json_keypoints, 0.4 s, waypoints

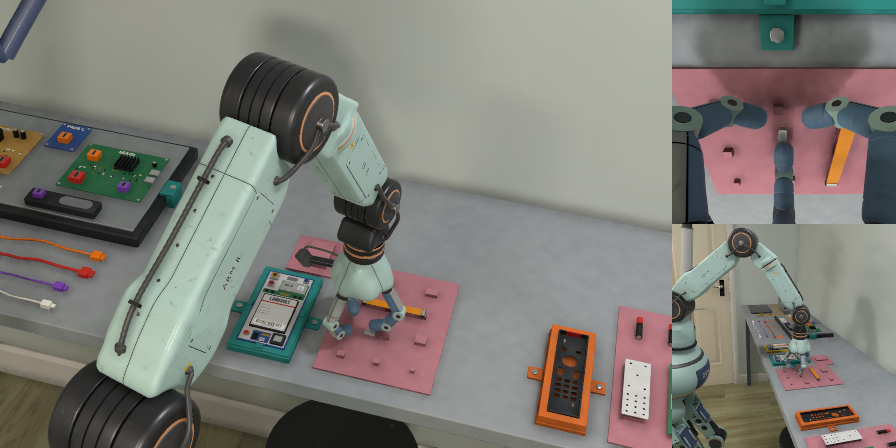R 489 15 866, 0 0 -100, 98 -21 0, 33, tips 0 -24 133, 22 13 132, -21 12 133. Base. Camera -501 -532 1989, 66 40 -63, 54 -84 4
{"arm": {"points": [488.3, 14.7, 985.5, 462.6, 20.4, 865.5, 514.6, 8.9, 865.6], "thumb": [0.0, -24.4, 132.7], "index": [21.5, 12.5, 132.5], "middle": [-21.3, 12.2, 132.7]}, "base": [0.0, 0.0, 0.000]}

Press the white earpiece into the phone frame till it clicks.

{"arm": {"points": [497.6, -7.9, 997.3, 471.8, -13.4, 877.4, 523.2, -2.5, 877.3], "thumb": [0.0, -23.8, 132.7], "index": [21.6, 12.6, 132.4], "middle": [-21.5, 12.2, 133.2]}}
